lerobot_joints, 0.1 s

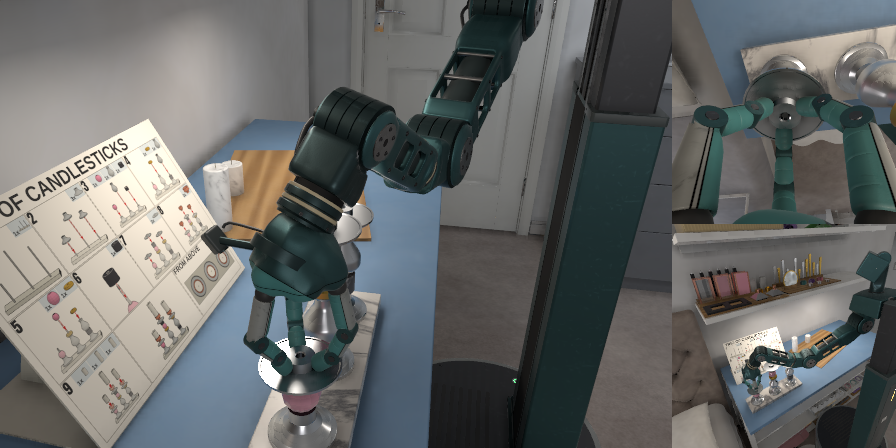R joints -75 56 63 -13 -81 -162, 261 589 896, 0 0 -100, -57 -82 0, 25, tips 0 -20 152, 19 11 152, -18 10 152. Torso joints 557. Base. Camera 112 1040 1285, 21 -87 -45, -97 -24 1
{"j1.pos": -75.3, "j2.pos": 56.1, "j3.pos": 62.9, "j4.pos": -13.1, "j5.pos": -80.8, "j6.pos": -162.3, "grip.pos": 17, "thumb_x.pos": 0.0, "thumb_y.pos": -20.4, "thumb_z.pos": 152.4, "index_x.pos": 19.1, "index_y.pos": 11.0, "index_z.pos": 151.7, "middle_x.pos": -17.7, "middle_y.pos": 10.2, "middle_z.pos": 152.0, "t1.pos": 557.3, "forward.pos": 0.0, "left.pos": 0.0, "turn_left.pos": 0.0}

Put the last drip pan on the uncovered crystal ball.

{"j1.pos": -75.3, "j2.pos": 55.7, "j3.pos": 62.5, "j4.pos": -13.1, "j5.pos": -80.1, "j6.pos": -162.1, "grip.pos": 7, "thumb_x.pos": 0.0, "thumb_y.pos": -8.1, "thumb_z.pos": 147.2, "index_x.pos": 1.4, "index_y.pos": 1.2, "index_z.pos": 142.0, "middle_x.pos": -2.0, "middle_y.pos": 1.4, "middle_z.pos": 143.3, "t1.pos": 557.3, "forward.pos": -0.1, "left.pos": 0.0, "turn_left.pos": 0.0}
